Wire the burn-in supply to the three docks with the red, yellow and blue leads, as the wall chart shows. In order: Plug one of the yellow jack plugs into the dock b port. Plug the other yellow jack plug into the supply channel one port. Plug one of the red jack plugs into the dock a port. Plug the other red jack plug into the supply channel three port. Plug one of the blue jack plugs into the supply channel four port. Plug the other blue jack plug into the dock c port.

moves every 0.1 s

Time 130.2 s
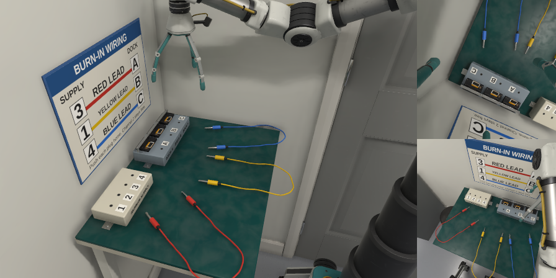C537 R478607483500600500467500406175t500404700i583548700m417548700e565563472

R501498499
R503499498t500506500i495497500m505497500
R505499497t500512500i490494500m510494500
R509499496t500512500i490494500m510494500
R514500495t500511500i491495500m509495500e512504512
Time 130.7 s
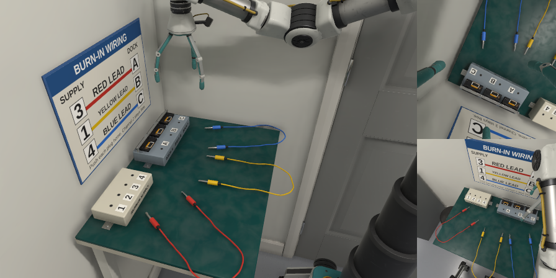C537 R479607483500600500467500406156t500416700i573542700m427542700e566564472

R515500495t500511500i490495500m510495500e514503516
R513500496t500511500i491495500m509495500e512500516
R501499500t500511500i491495500m509494500
Rt500511500i491494500m509494500
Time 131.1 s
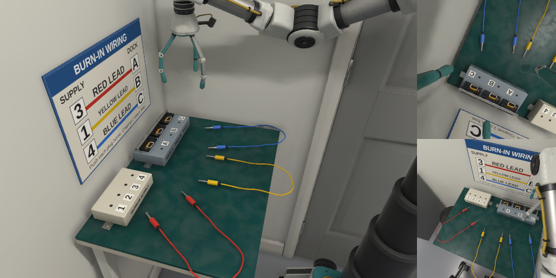C537 R481607482500600500467500406129t500430700i562536700m438536700e568565474

Rt500511500i491494500m510494500
Rt500511500i490494500m510495500
Rt500511500i490495500m510495500
Rt500511500i490495500m510494500
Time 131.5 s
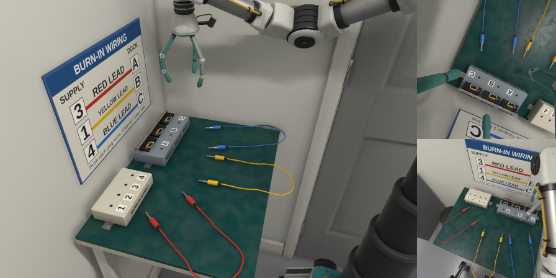C537 R481607482500600500467500406099t500445700i549528700m451528700e568565474

Rt500512500i490494500m510494500
Rt500512500i490494500m510494500
Rt500512500i490494500m510494500
Rt500512500i489494500m511494500
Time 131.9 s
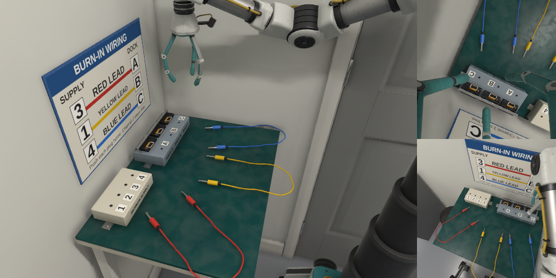C537 R481607482500600500467500406068t500461700i536521700m464521700e568565474

Rt500513500i489494500m511494500 B500503500
Rt500513500i489494500m511494500 B501512501
Rt500506500i490494500m510494500 B501524503
Rt500504500i495497500m505497500 B502535504
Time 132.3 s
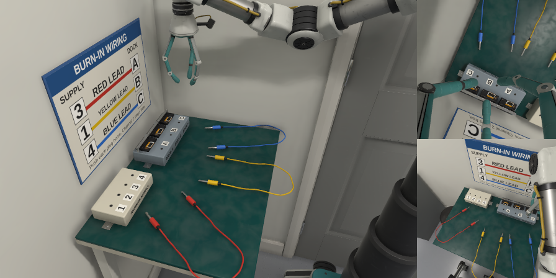C537 R480608479500600499468499405037t500477700i522513700m478513700e566564469

Rt500503499i498499499m502499499 B502545504
Rt500507498i494496498m506496498 B503554505
Rt500500499i499499500m501499500 B503560506
Rt500498501 B503563506
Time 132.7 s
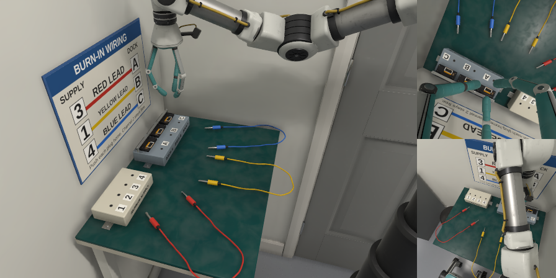C537 R469607454500600500469500405025t500481698i517510699m483509699e555564447

Ri502501501 B503565506
B503565507
B503562507
B502558506
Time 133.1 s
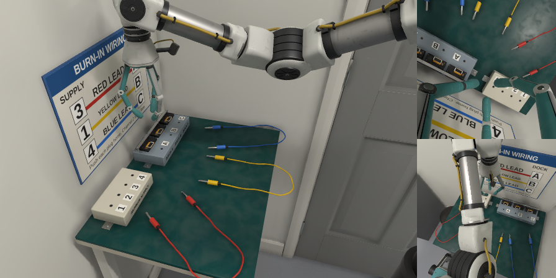C537 R457607424500600500471500404030t500478700i519511700m481510700e544564420

B502552505
B502545504
B502535504
B501524503
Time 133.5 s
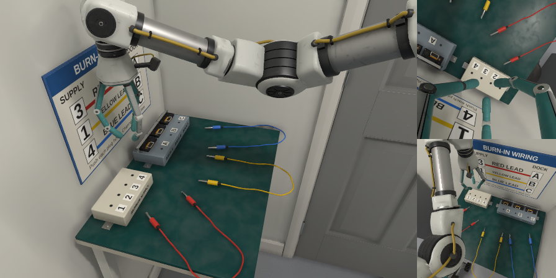C537 R449607404500600500472500404030t500478700i519511700m481510700e537565401

B501512501
hold
hold
hold
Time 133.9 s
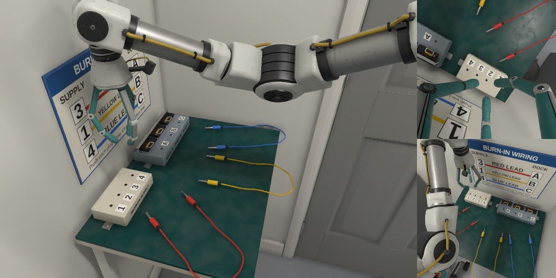C537 R448607401500600500472500404030t500478700i519511700m481510700e536565399

hold
hold
R501498496 B500500500
R506498500e505498508
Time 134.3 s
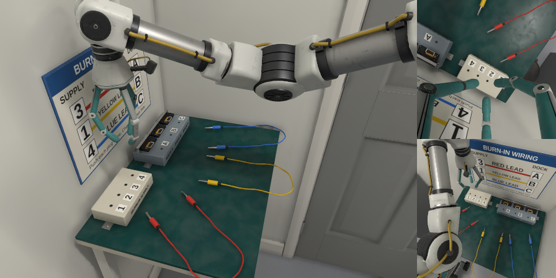C537 R449608402500600500472500404030t500478700i519511700m481510700e536565398

R514499508e513497520
R528499520e528496539
R542500529500499500500e542492554
R555502539500498500500e558485566
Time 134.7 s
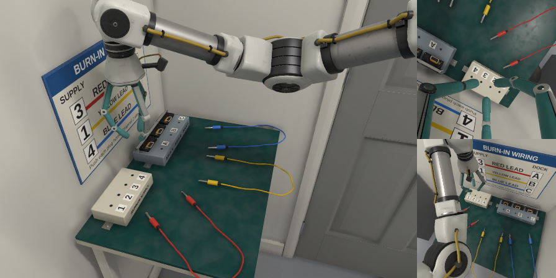C537 R456608407500600501473501404030t500478700i519511700m481510700e544564409

R564505544500497500500e569475570
R568509547499497500500e574473564
R570513547499497499500e574478551
R568517546499497499500
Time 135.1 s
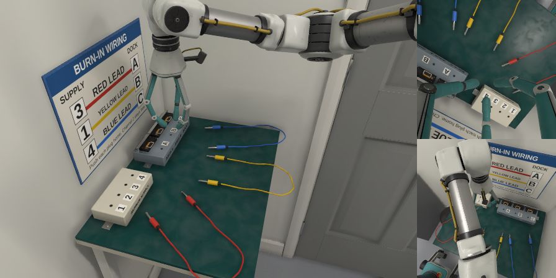C537 R478611424499600501476501403030t500478700i519511700m481510700e568556432

R566522545499496499500
R562531543
R557540540500497500500
R543545530
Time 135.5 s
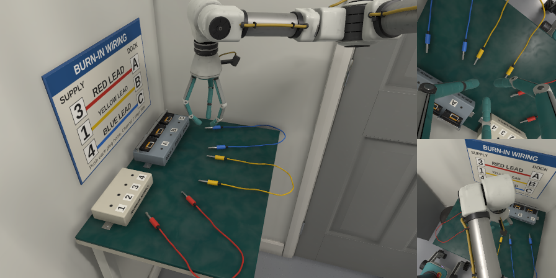C537 R500621440500600500480500402030t500478700i519511700m481510700e592552440

R529544520e527504501
R515535510e513510497
R507524504
R503513500
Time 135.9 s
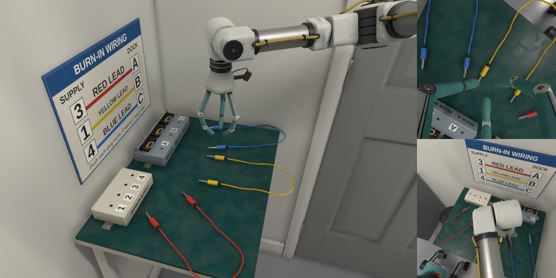C537 R507635445500600500481500402030t500478700i519511700m481510700e599554440

hold
hold
hold
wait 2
R501497498
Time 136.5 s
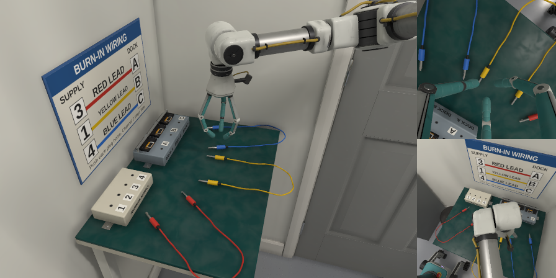C537 R507636445500600500481500402030t500478700i519511700m481510700e599555440

R501497497
hold
hold
hold
R501505499
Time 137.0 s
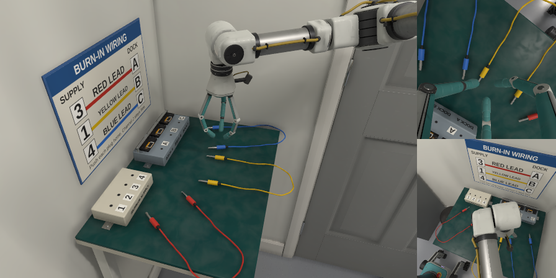C537 R507636445500600500481500402030t500478700i519511700m481510700e599554440

R501513499
R501527499499501500500
R501536499
R501534499
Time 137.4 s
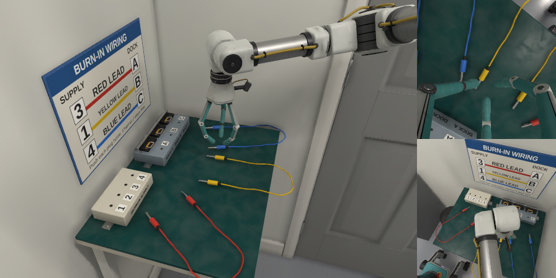C537 R507644445500600499480499402030t500478700i519511700m481510700e598558439

R500525499
hold
R501505498
hold
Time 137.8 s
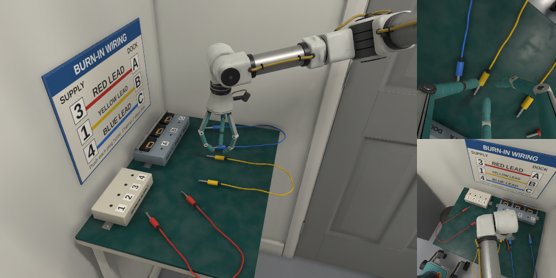C537 R507651445500600499480499402030t500478700i519511700m481510700e598560437

hold
hold
R501503499
R501508499
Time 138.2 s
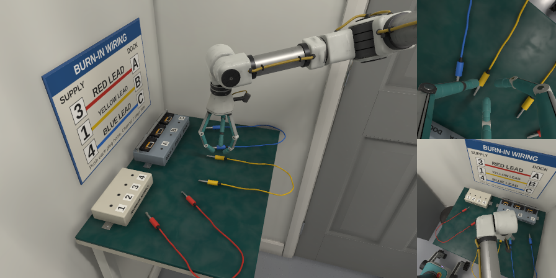C537 R507652445500600500480500402030t500478700i519511700m481510700e598561437

R501516499
R500521499501500500500
R500522499
R500520499
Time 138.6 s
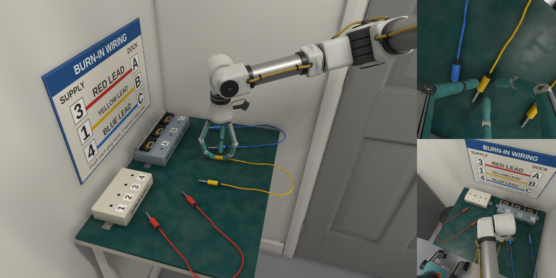C537 R507659445500600500480500402030t500478700i519511700m481510700e596564435

R500515499
R501510499
hold
hold
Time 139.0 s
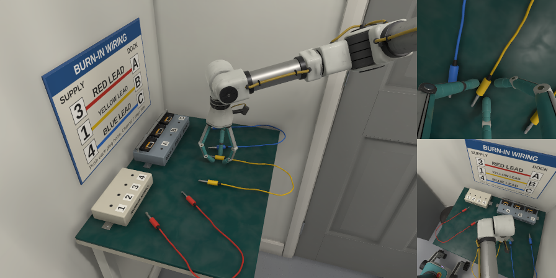C537 R507662445500600500480500402030t500479700i519511699m482511699e596565434

hold
R501500499
R501499499t500503500i498499500m502499500
R501499498t500505500i496498500m504498500
R501499497t500506500
Rt500506500i496497500m504497500
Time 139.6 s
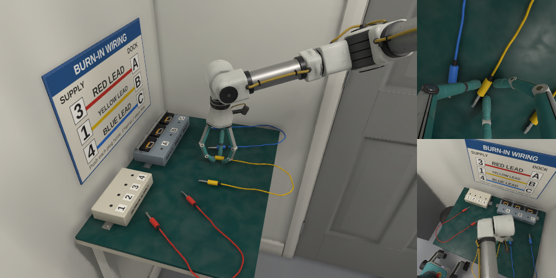C537 R507662445500600500480500402023t500483700i516509699m485509699e596565434

Rt500506500i496498500m504497500
Rt500501499i496498500m504497500
Rt500501499i495497500m500500499
hold
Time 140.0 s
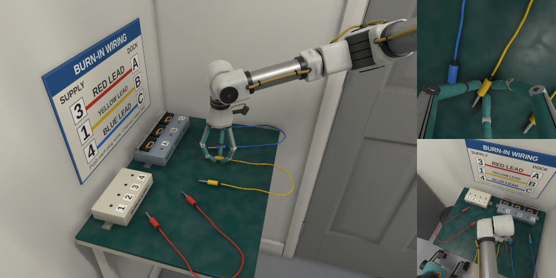C537 R507662445500600500480500402018t500483700i512508700m487507700e596565434

Rt500501500i495497500m499501500
Rt500504499i496498498m504497499
Rt500506498i495497497m506496498
Rt500509497i491494496m510494497
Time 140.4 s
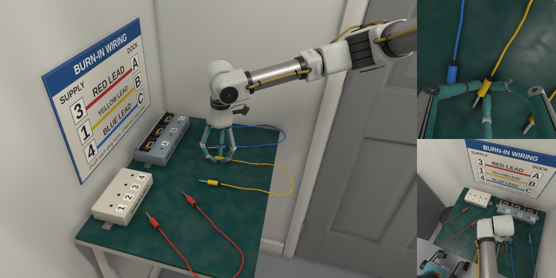C537 R507662445500600500480500402015t500484700i509507699m488508699e596565434

Rt500512496i490491496m511492496
R502499499501500506500i489491495
R505500498504500516500i493492496m505493497
R508500498506500525500i493492496m507493496
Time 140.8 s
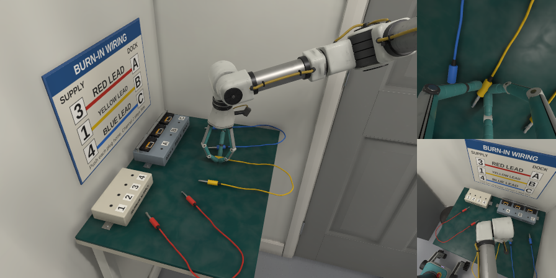C537 R507662445494600502479501402009t500485699i504507697m494507697e600564435

R509500498507500531500
R509501498507500532500
R508501497506500533500
R506502495506499533500
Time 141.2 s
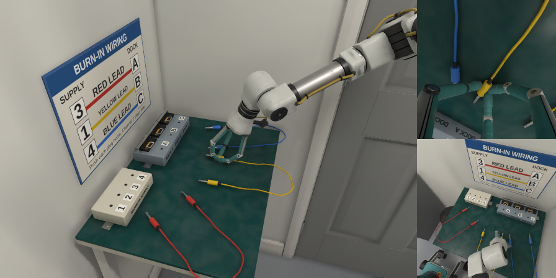C537 R507662446459591511478502402008t500485699i504507697m494506697e621558437

R506502492506498534500e558531466
R507500493505498528500
R508497496
R506492499
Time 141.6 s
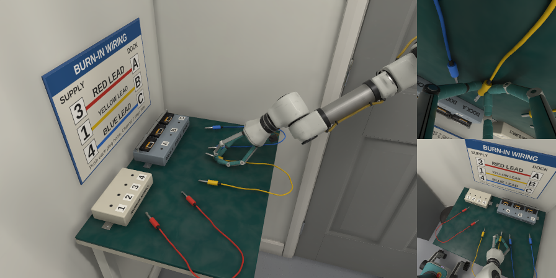C537 R507661444432572514480500402008t500485699i504507697m494506697e637567428

R502486500
R501485499
Ri495491497m507493497
hold
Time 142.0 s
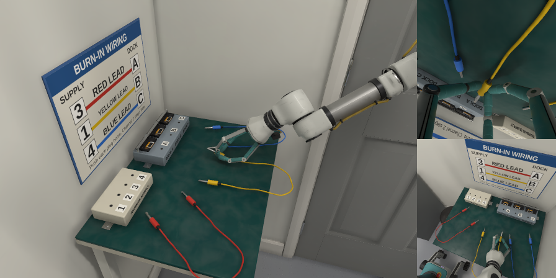C537 R508657445431571514480500402008t500485699i504507697m494506697e639565428

hold
hold
hold
R500491499t500514496i492489496m509492496
R499482500499502501500t500519493i485485492m515488493
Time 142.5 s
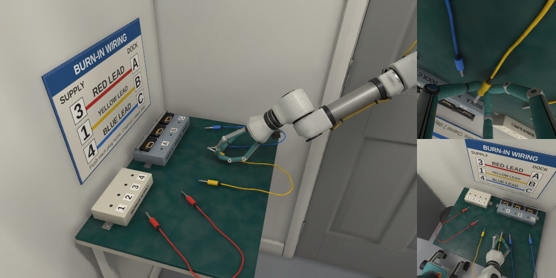C537 R508657445431571514480500402008t500485699i504506697m495506697e639564428

R497471501493509504500
R495464502486517506500t500520493
R493463503477526510500i485485492m515488492
R490466505471533513500
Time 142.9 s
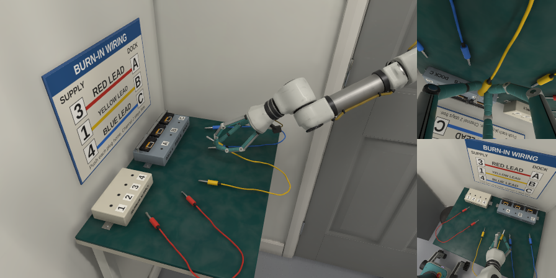C537 R506646446429569516464485408007t500485699i504506697m495506697e642563428

R488471506467537516500
R487475507464538517500
R486479507463537518500
R486483508462537519500
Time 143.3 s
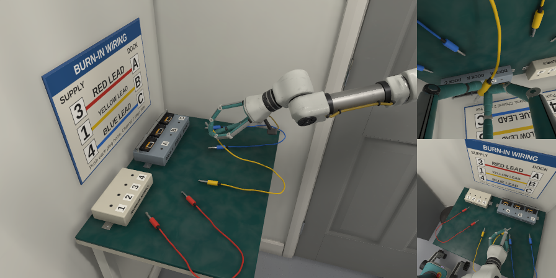C537 R501637449425563521438443446007t500485699i504506697m495506697e644577416

R485485508461536520500
R484487508461535520500
R483489509460534521500
R482491509460533521500
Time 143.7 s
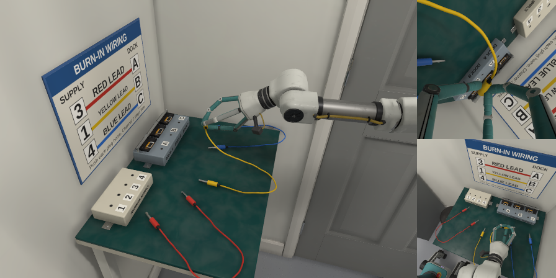C537 R495632452421555526444417507007t500485699i504506697m495506697e637594399

R482493510459532522500
R482495509459531523500
R481496510458530524500
R480498510458529524500
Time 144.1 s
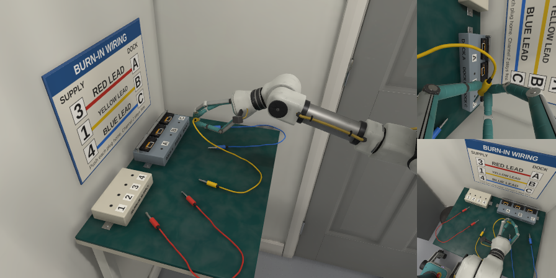C537 R489630456417547530480425563007t500485699i504506697m495506697e622607381

R478499511458528524500
R476502512458527524500
R473505514458525525500
R471509515461522524500
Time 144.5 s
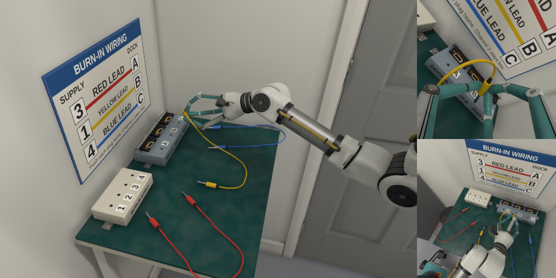C537 R480630461415540535522466592007t500485699i504506697m495506697e601612367

R469513516469517519500i483486491m516487492
R469517515478512513500
R475516512488507507500
R483514508
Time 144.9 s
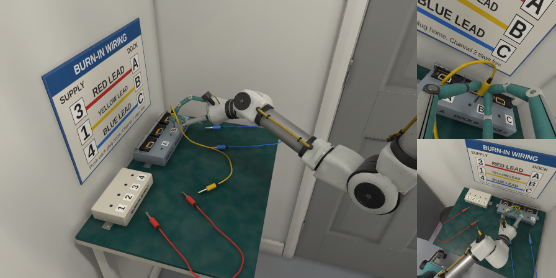C537 R469635467414535537540501592007t500485699i504506697m495506697e585610365

R492508504
hold
hold
hold
R501501498
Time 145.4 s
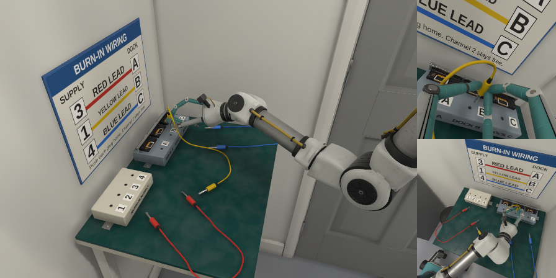C537 R467638468414535538541502591007t500485699i504506697m495506697e583609366

R501504498500500501500
R501508498
R501510498501500502500
R501509498
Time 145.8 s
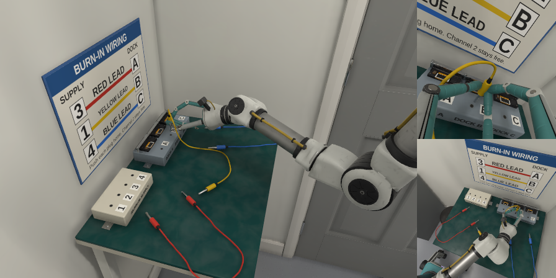C537 R467640468414534538541503591007t500485699i504506697m495506697e584609366

R501508498
R500506498
R500505498
R500505499
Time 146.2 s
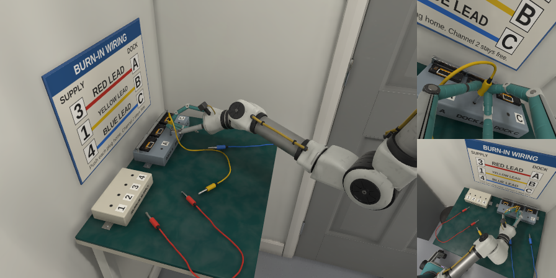C537 R467643468414533538541502591007t500485699i504506697m495506697e585610367

R501505499
R501505499
R501504498
hold
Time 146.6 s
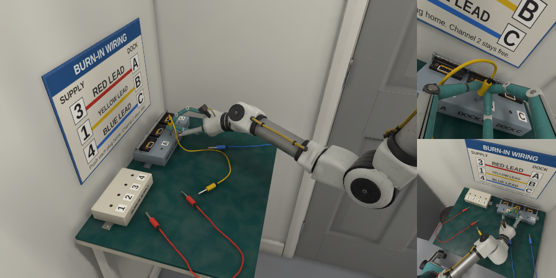C537 R467646468414533538541502591007t500485699i504506697m495506697e585610367

hold
hold
R499498499497499493500t500517494i487488493m513489494
R497497500493499485500t500515495i489490495m510491495
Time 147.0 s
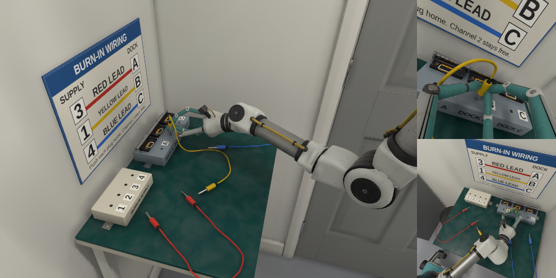C537 R467646468414535538541502591007t500485699i504506697m496506697e585609367

R496495500490500479500t500513496i491491496m508492496
R497496500490501477500t500512496i492492496m506493497
R498496500490501476500t500511497i493492497
R497497501490500477500t500510497i494492497m505493498
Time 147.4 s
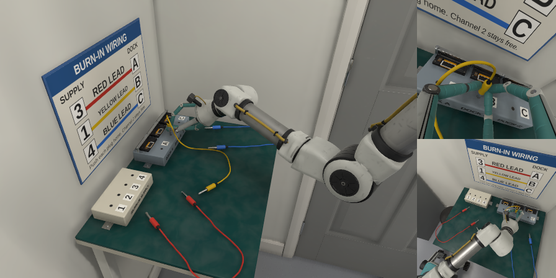C537 R466646468426559532541502591008t500485699i505507698m496507697e573606369

R498498501493500484500m504493498
R500500500496500491500i494493497m504494498
hold
Ri495493497
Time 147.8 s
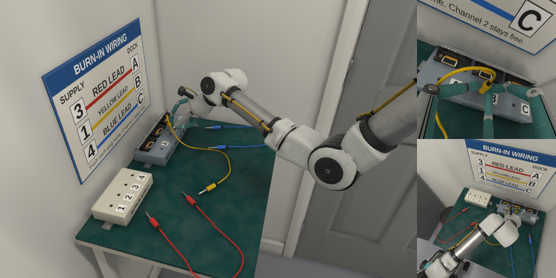C537 R467646468435570528542502591008t500485699i505507698m495506697e567602373

Rt500509497m503494498
hold
R500503499t500516495i486488493m512489494
R500506499t500526490i474481486m524483487
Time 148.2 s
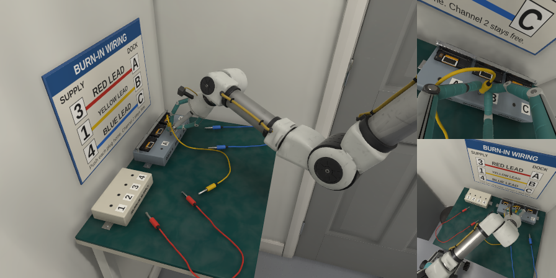C537 R467646468435571528542502591008t500485699i505507698m496506697e566602373

R501510499t500530487i469479482m528480483
R501514498
R501518498m527479483
R500517499i470478482
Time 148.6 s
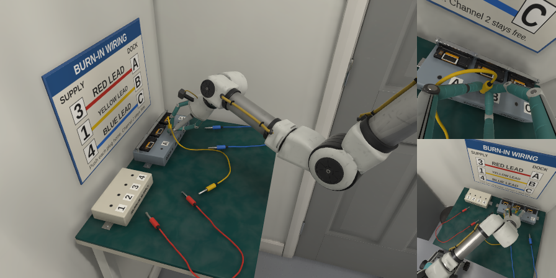C537 R467649468435570528542502591007t500487698i505507697m498507696e567602373

R501520499
R501520499
R500517499
R501511499
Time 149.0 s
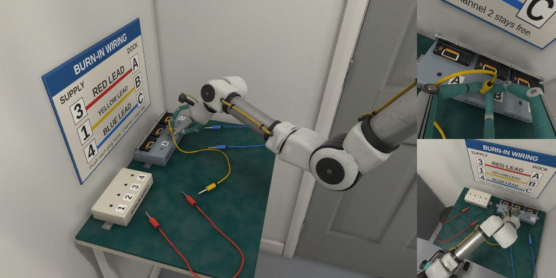C537 R467652468435570529541502591006t500487697i505507697m498507696e567602373

hold
hold
R501505499t500526490i472480484m523481486
R501500498t500524491i474481486m521482488
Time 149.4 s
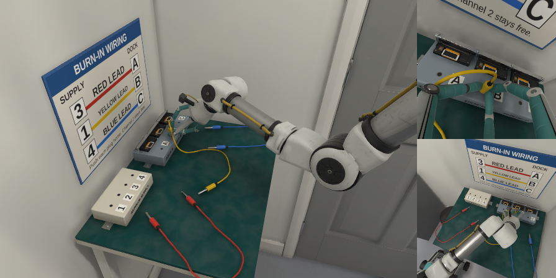C537 R467652468435570528541502591007t500487697i505507697m498507696e567602373

R500498498t500518495i482486491m513487493
R501497498t500505499i498495498m498495499
R503495497t500496502i509501502m488501503
R506492496i510502502m488502503
